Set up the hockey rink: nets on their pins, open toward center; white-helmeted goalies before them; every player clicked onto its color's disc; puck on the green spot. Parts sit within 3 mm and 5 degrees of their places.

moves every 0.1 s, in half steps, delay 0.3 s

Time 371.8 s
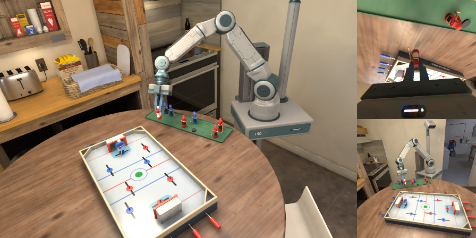C532 R462648507482587454593499462013e549557554

R511490374500518500500
R511490374500518502500
R511490374500518502500
R511490374500518500500
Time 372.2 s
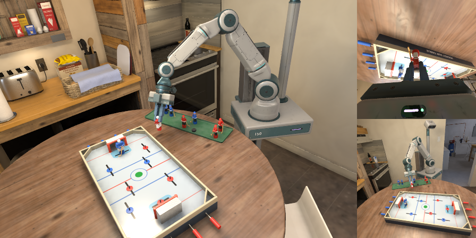C532 R464646479476587457587499450013e548554538

R511490374500518500500
R511490374500518500500
R512490372498518500500
R513492374498518500500
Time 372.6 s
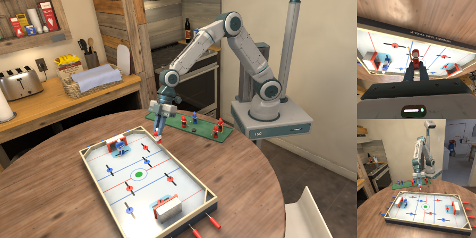C532 R466644452470587461579500439013e549555518

R511492374500518500500
R511494374500518500500e502546407
R511500376500518500500e500554407
R511514384498518500500e501564409
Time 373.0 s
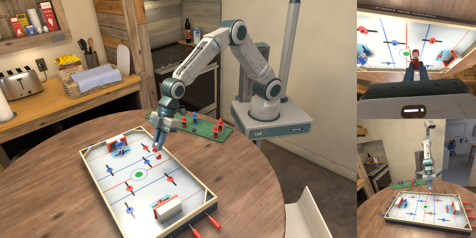C532 R468642424465587465570500429013e550562497

R510530395498516500500
R506548429498510500500
R502552465500506502500
R502534489
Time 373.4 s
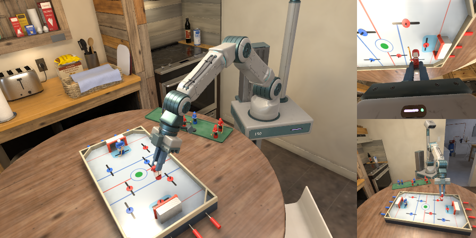C532 R470644398461587470560500420013e549576478

hold
hold
hold
hold
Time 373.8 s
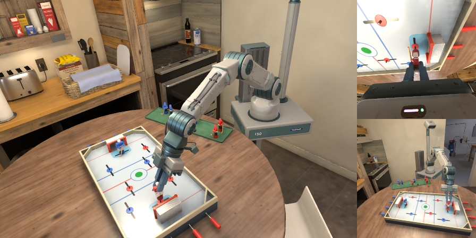C532 R470652390459587472557500418013e549581472

hold
R498500500
R498504500
R498508500
R500512502
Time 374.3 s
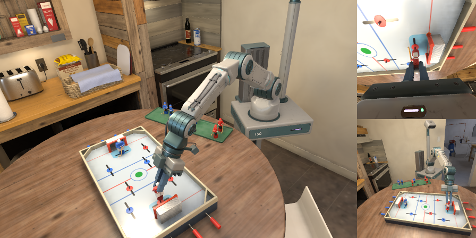C532 R470652390459587472557500418013e549581473

R500512502
R500510500
R500510500
R500512500
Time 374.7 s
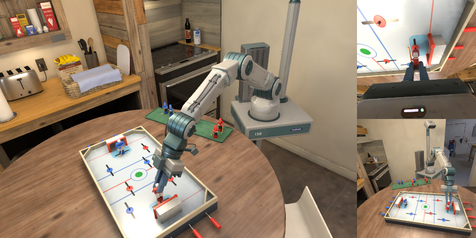C532 R470654391459587472557500418013e549582472

R500512500
R500512500
R500512500
R500514500
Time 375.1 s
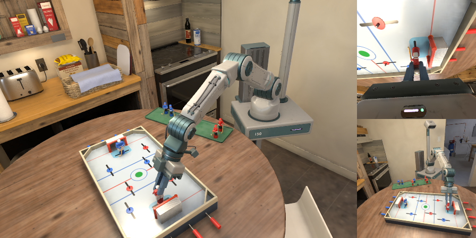C532 R470657390459587472557500418013e549582472

R500518500
R500522500
R500528500
R500532500501500498500
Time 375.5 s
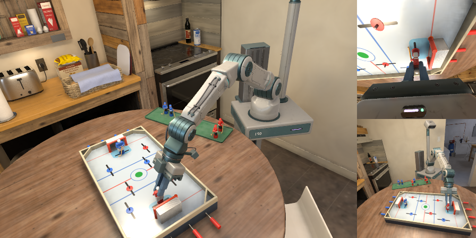C532 R470657390459586471557500418013e549582472

R500538498
R500542498
R500546498
R500550498
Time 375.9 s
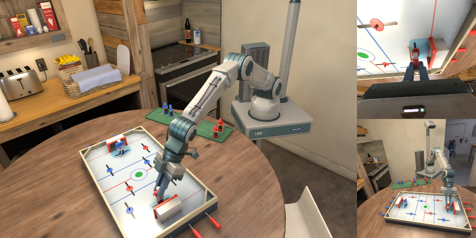C532 R470657391458586470557499418013e549582472

R500556498
R500560498
R497506497503500497500
hold
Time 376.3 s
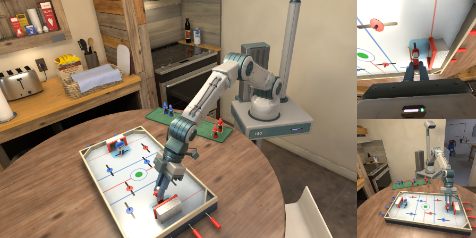C532 R470657391458586470557500418013e549582472

hold
hold
hold
hold
